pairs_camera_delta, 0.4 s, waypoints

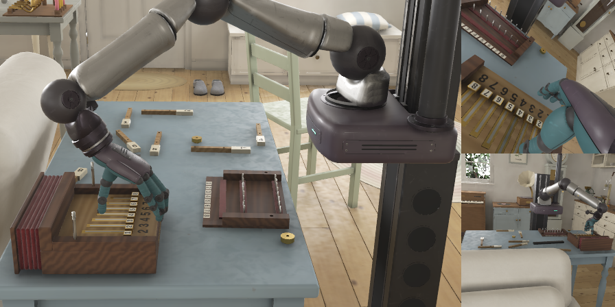R -185 101 1277, -6 92 38, 100 5 5, 91, tips 15 -5 124, 21 100 126, 4 101 125, -13 102 122, -28 100 105. Base. Camera 1431, 2 -93 -36

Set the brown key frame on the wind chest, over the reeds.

position x=+45 y=-15 z=+17 rotation rx=+0.0 ry=+14.9 rz=+7.8 grip=-40 thumb thumb_x=+0 thumb_y=+24 thumb_z=+0 index index_x=+0 index_y=-19 index_z=+0 middle middle_x=+0 middle_y=-20 middle_z=+0 ring ring_x=+0 ring_y=-20 ring_z=+0 little little_x=+0 little_y=-17 little_z=+4
